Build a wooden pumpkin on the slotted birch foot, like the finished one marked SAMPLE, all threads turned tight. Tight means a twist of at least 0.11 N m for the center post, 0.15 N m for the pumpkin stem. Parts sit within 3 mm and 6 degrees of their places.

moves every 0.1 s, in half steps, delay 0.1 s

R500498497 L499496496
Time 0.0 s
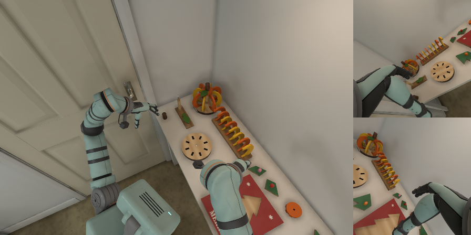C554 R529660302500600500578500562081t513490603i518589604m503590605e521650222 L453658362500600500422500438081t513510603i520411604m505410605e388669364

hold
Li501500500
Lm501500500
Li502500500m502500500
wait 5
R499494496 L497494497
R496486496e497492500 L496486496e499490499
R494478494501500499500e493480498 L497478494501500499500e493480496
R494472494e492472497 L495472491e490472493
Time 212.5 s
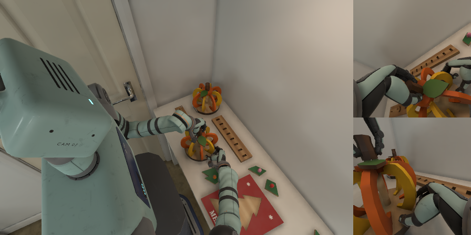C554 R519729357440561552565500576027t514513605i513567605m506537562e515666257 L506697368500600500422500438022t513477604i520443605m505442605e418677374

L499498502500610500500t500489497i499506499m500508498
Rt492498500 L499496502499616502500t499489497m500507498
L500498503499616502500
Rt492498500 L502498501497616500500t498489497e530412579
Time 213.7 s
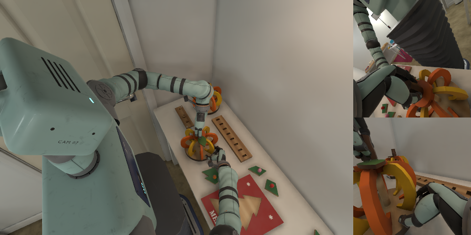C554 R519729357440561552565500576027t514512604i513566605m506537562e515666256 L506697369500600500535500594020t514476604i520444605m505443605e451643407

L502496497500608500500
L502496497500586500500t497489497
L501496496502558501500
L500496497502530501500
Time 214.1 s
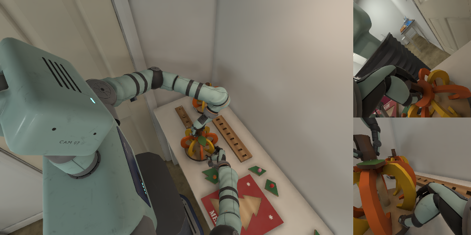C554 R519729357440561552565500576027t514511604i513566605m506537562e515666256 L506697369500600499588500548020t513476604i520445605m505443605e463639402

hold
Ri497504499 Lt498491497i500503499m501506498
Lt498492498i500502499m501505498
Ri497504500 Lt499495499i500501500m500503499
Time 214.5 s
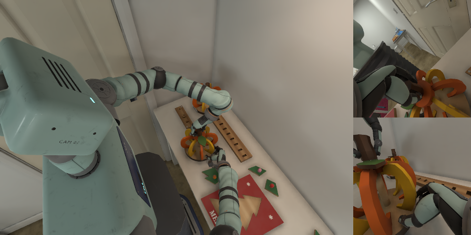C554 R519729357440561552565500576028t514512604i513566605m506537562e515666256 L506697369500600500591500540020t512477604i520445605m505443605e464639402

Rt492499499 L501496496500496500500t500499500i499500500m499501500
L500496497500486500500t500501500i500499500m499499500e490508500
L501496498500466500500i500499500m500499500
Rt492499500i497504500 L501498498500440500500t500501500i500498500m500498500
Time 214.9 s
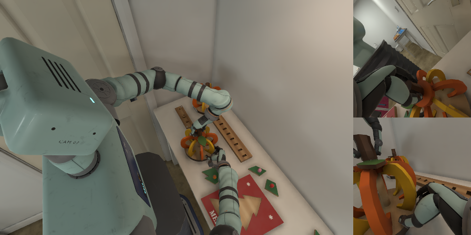C554 R519729357440561552565499576028t513512604i513567605m506537562e515666257 L506697368500600500588500548024t513479604i520443605m505442605e462640402

L500498500501412498500t500502500i499498500m500498500
L498498503501392498500t500503500i499497500m500497500
L498498503498386499500t500503500m500498500
L499498502498386499500i500498500
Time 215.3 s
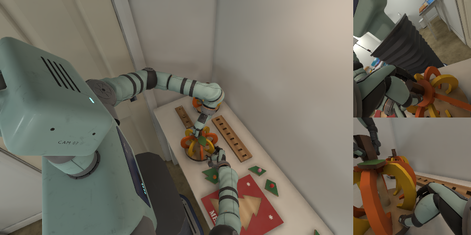C554 R519729357440561552565500576027t513512604i513567605m506537562e515666257 L506697368500600501535499594029t513481604i519440605m505439605e446643408

L499498502500386500500t500502500e400520513
L499500502500384500500
L498500499500384497500i501499500
L498498499500386497500e422518490
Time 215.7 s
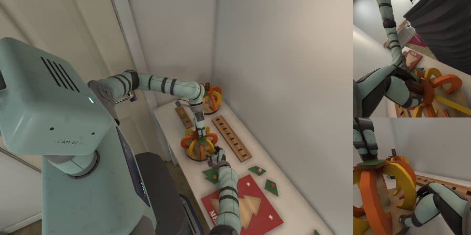C554 R519729357440561552565500576027t513512605i513567605m506537562e515666256 L506697369499600501449499586032t512483604i519439605m505438605e426646409

L500498497498386499500
L500498497501386498500t500496500i500504500m501504500e451566449
L500498497501386498500t500495500i500505500m501505500
L501496498501392498500i500505500m500505500
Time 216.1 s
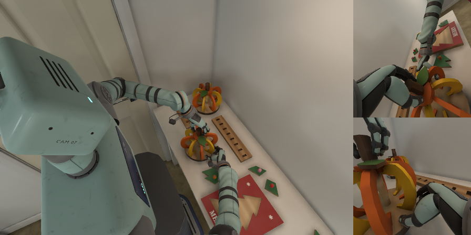C554 R519729357440561552565500576027t513512605i512567605m506537562e515666256 L505697368499600500401499517029t512481604i520440605m505440605e415659399

L503496500501414498500t500496500i500504500m500504500
Rt492497499i498503500 L501496498503452500500t500498500i499501500m500501500
L500498500503504500500t501493498i499503499m500503498
L502500501503552500500t502488496i499505498m500506497
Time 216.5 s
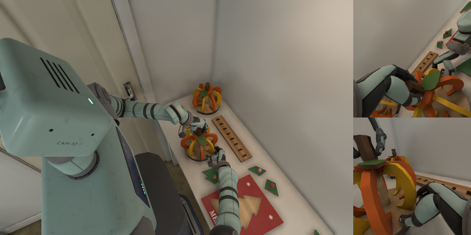C554 R519729357440561552565500576027t513512604i513567605m506537562e515666257 L506697368500600499405500468023t512479605i520443605m506443606e416667390

Rt492497500 L499498502500590500500e496424583
L499498502499610502500t501487497i499506499m500506498
L502498501500616500500t500489497
L502496501500616500500e550430549
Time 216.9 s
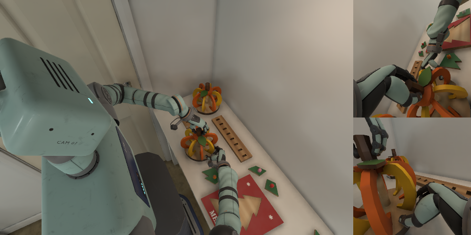C554 R519729357440561552565500576027t513512605i513567605m506537562e515666256 L506697368499600501407499537021t514477604i520443605m506444605e419649407

L502496501499614502500
L502496501499616502500e579482506
L502496501497618500500
L500496500497618500500
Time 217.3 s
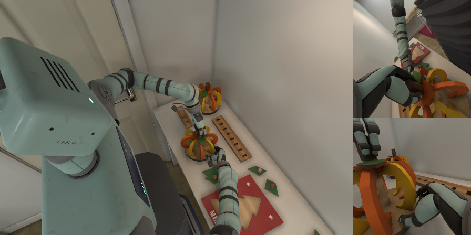C554 R519729357440561552565500576027t514512605i513567605m506537562e515666257 L506697369500600501469499595021t514476604i520443605m506443605e435644410

L500496500500618500500
L501496498502618501500
L501496498502616501500
L500496500502606501500t499489497
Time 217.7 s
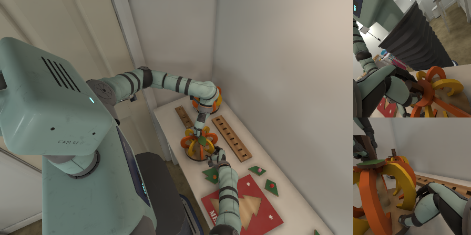C554 R519729357440561552565500576027t514512605i513566605m506537562e515666257 L506697368500600500556500583021t513477604i520443605m506443605e456640405

L500496500502584501500
L500496500502556501500t499493499i500504499m499505499
L500496500500524500500
Rt492497499
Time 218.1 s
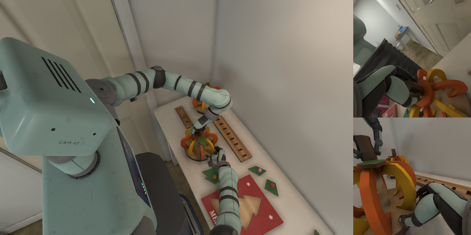C554 R519729357440561552565500576027t514512605i513566605m506537562e515666257 L506697368500600500591500541021t512477604i520444605m505443605e464638402

Lm500505498
hold
Lt500496499i500502499m500503499
L500496500500498500500t500499500i500501500m500501500
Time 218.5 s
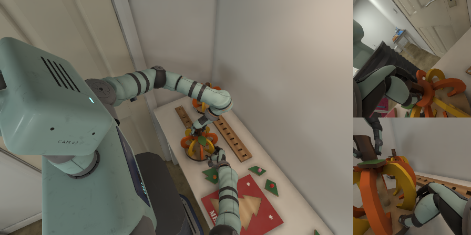C554 R519729357440561552565499576027t514512604i513567605m506537562e515666257 L506697368500600500591500541021t512477604i520443605m505443605e464638402

L500496500500486500500t500501500i500499500m500499500
Ri497504501 L500498500500464500500t500502500i500498500m500499500
L497498500500440500500t500502500i500498500m500498500
L497498500500412500500t500503500i500497500m500498500e439520523
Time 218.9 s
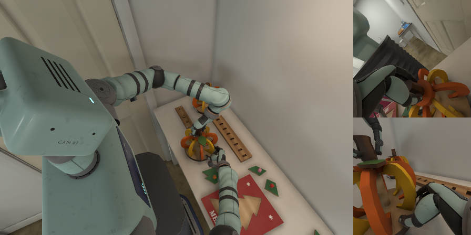C554 R519729357440561552565499576027t513512604i513566606m506537562e515666256 L506697368500600500577500564026t512479604i520441605m505441606e460639404

R497508498 L499498502500392500500t500504500i500496500m500496500
Ri497504499 L499500502500386500500i500497500
L499500502500386500500t501502500m500498500
L499498502500386500500t501501500
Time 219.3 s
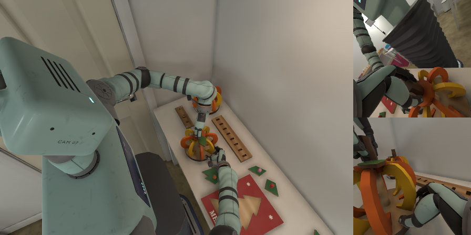C554 R519729357440561552565499576028t513511604i513566606m506537562e515666256 L506697369499600501503499600033t512483604i520438605m505437606e441643409

Rt492498500 L498498499498384499500
Ri497504499 L498498499500384497500e411510504
L498498499501386498500
Rt492499499i497504499 L498498496498386499500e436540475
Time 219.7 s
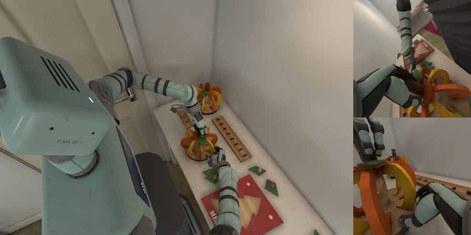C554 R519729357440561551565500576028t513512605i512567605m506537562e515666257 L506697369499600501425498566033t513483604i520438605m505437606e423644410

L499498494500386497500t500496500i500505500m501506499
Rt493498499 L501498496501384498500t500495500
L501496498501392498500i500506500m500506500e488594415
Ri498503501 L502496501501414498500t500496500i500504500m499500500
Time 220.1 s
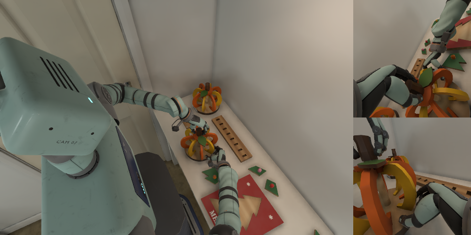C554 R519729357440561551565500576028t513512604i512568605m506537562e515666257 L506697368499600499401499486024t513479604i520442606m506442605e416662396

Rt493499500 L500498500503452500500t500497499i499502499m500501499
L501498498503504500500t501492498i499504499m500503498
Ri498502500 L501498498503554500500t502488497i499506498m500506498
L500500500500590500500
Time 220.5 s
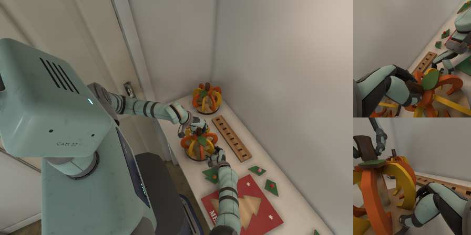C554 R519729357440561552565499576027t513512604i512567606m506537562e515666256 L506697368500600501401500485021t512477604i520443605m505443604e416662396

L499500502499608502500t502488497i499507499m500506499
L500498503499614502500i499507499e534408570
L502498501499616502500i499507498
L502498501497616500500
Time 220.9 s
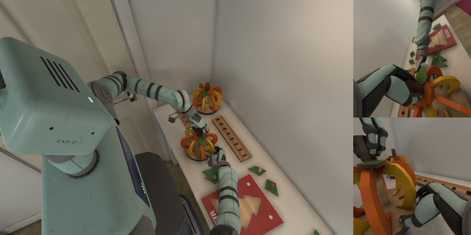C554 R519729357440561552565500576028t513512604i513567605m506537562e515666256 L506697368499600501424499565020t513477604i520444606m505444605e423643411

Ri498502500 L502498501497616500500e574486502
L500498500499616502500
L501498498499618502500
L501496498500618500500
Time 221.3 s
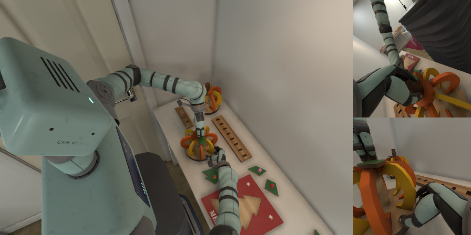C554 R519729357440561552565500576028t513512604i513567605m506537562e515666257 L506698369500600500503500600020t514476604i520443605m505444605e441641410

Rt493500500 L500496500500616500500
L498498499502616501500
L498496499502606501500t499491498m500505498
L500496500502584501500t499493498i499505499m500504498
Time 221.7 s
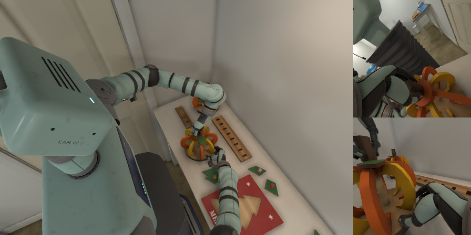C554 R519729357440561552565500576028t514512605i513567606m506537562e515666257 L506697368500600499578500562020t513477604i520443605m505444605e460638404

L500496500502556501500
L500496500502526501500t500493498
hold
Ri498501499
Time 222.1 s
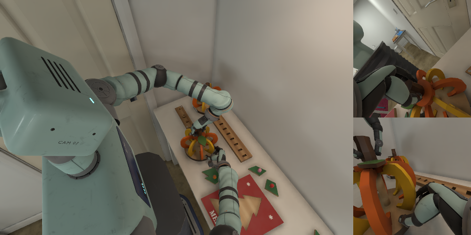C554 R519729357440561552565500576027t514512605i513567605m506537562e515666257 L506697368499600500592500540021t512477604i520443605m505444605e465637402

hold
Lt500496499i500503499m500502499
L499496502500496500500t500499500i500501500m500501500
L499496502500486500500t500501500i500499500m500499500
L500496500500464500500t500502500i500498500m500499500
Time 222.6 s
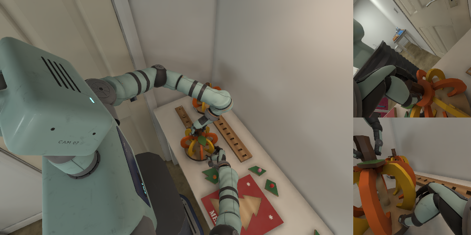C554 R519729357439561551565500576028t514512605i513567605m506537562e515666257 L506697368499600500590500545023t512478604i520442605m505443605e464637402

Ri498500500 L497498500501440498500t500502500i500498500m500498500
Rt493499499 L497498500501412498500t500503500i500498500m500498500
Ri498500501 L499498502498392499500t500503500i500497500m500497500e419522528
L499500502498386499500
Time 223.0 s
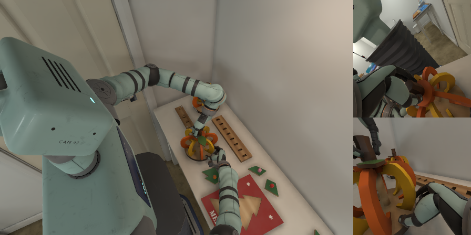C554 R519729357440561552565500576028t514511605i513567605m506537562e515666257 L506697368500600501545499589028t512481604i520440605m505440606e452639408

L497500500498386499500
Rt493500499 L497498500498386499500t501502500m500499500
L497498500500384500500
Rt493501499 L498498499500384500500
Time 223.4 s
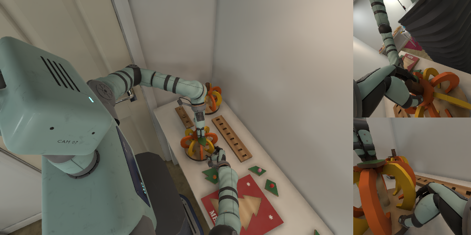C554 R519729357440561552565499576028t513511604i513567606m506537562e515666256 L506697369499600501460499591032t513483604i520438605m505438605e431641412

L500498497498386499500e427514496
Rt493501500 L498498496500386497500
L499498494500386497500t500496501i500505500m500505500e451570456
Ri498500499 L502498497500384497500
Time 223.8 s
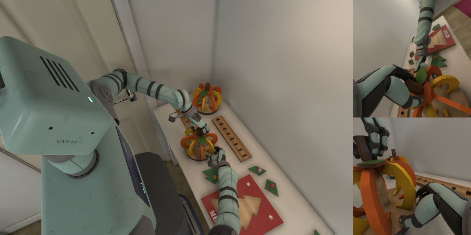C554 R519729357440561552565499576028t513512604i513567606m506537562e515666256 L505697368499600500404499528031t513483604i520439605m505439606e418649407

L501498498501392498500t500495500i500506500m500506500
L501496498501414498500t500498500i500501500m500501500
L500496500503452500500t500495499i499503499m500503499
L500498500503504500500t501490498i499505499m500504498
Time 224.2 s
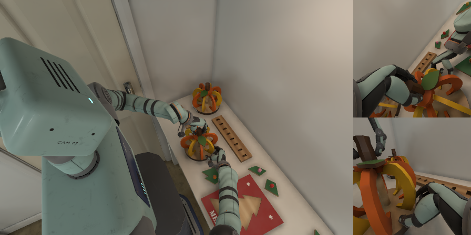C554 R519729357440561552565500576028t514512604i513567605m506537562e515666257 L506697368500600499406500467024t513479605i520443605m505443606e418664394

L500500500503552500500t501488497i499505499m500505498
Ri497498500 L500498500500590500500t501491498
Ri498498500 L500498500499610502500t500490497
L500498500499616502500t501490497i499506498m500505498e535408563
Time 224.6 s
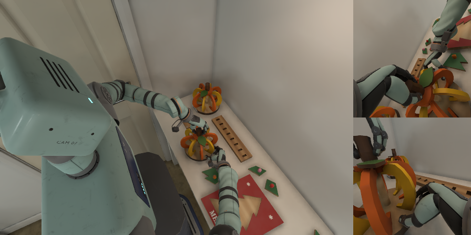C554 R519729357440561551565500576028t513512604i512567605m506537562e515666257 L506698368499600501404499526021t513477604i520443605m505444605e419648408

L502498501499616502500t501489497
Rt493502499 L502498501498614499500
L502496501498616499500e571488500
Ri498499500 L500496500499618502500t500490497
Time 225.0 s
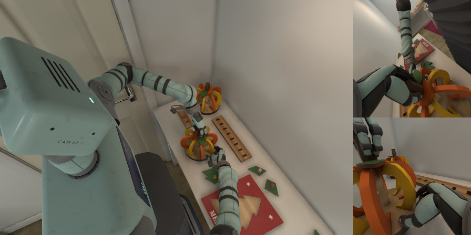C554 R519729357440561552565500576028t513512604i513567605m506537562e515666257 L506698369500600501459499591020t514476604i520443605m505444605e431639413

Rt493502500 L501496498499618502500
L501496498499618502500
L501496498500616500500
L501496498502616501500
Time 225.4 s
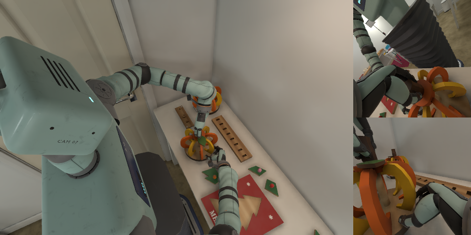C554 R519729357440561552565500576028t513511605i513567605m506537562e515666257 L506698369501600499546500589021t513476604i520443605m505444605e452638408

Ri498499500 L498496499502608501500
L500496500502586501500
L500496500503556500500
L500496500503526500500
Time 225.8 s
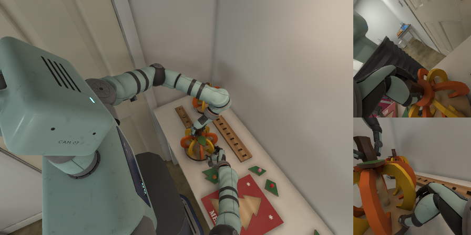C554 R519729357440561552565499576028t514512605i513567605m506537562e515666257 L506698368500600500590500543021t513477604i520443605m505444605e465636403

Rt492502499
L500496500500500500500
Rt493502499i499498500
L500496500500498500500t500494498i500504499m500503499
L500496500500496500500t500499500i500501500m500501500
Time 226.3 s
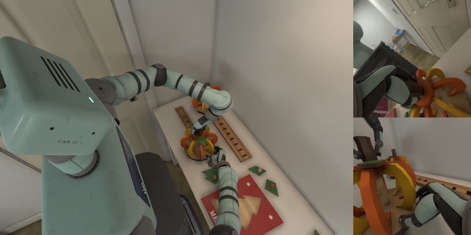C554 R519729357440561552565499576028t514512605i513567605m506537562e515666257 L506698368500600500592500540021t513477604i520443605m505444605e465636402

L499496502500486500500t500501500i500499500m500499500
Ri498498500 L499496502500464500500t500501500i500498500m500498500
L500496500500440500500t500502500i500498500m500498500
Rt492503499 L498498499500412500500t500502500i500497500m500498500
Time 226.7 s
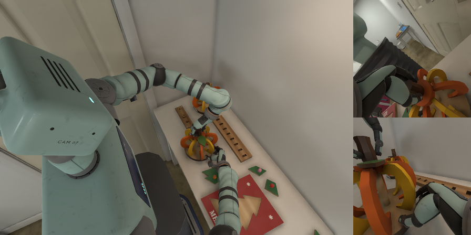C554 R519729357440561552565499576028t514512604i513567606m506537562e514666257 L506697369500600500582500558025t513479604i520441605m505441605e461636405

L497500500500392500500t500503500m500498500
Ri498498500 L496498502498386499500t500503500m500498500
L497498500498386499500t500503500m500498500
L500498500500386500500e406510520
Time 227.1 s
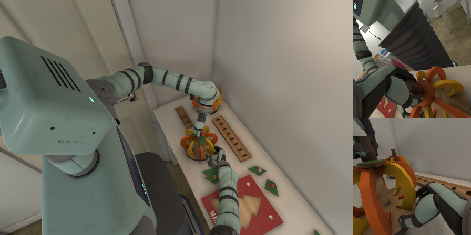C554 R519729357440561552565499576028t514511604i513567606m506537562e515666256 L506697369500600500514500599030t512481604i520439605m505439605e442638411

L500498500500384500500
L498500499500384497500
L497498498500386497500i500499500e429508500
L498498496498386499500
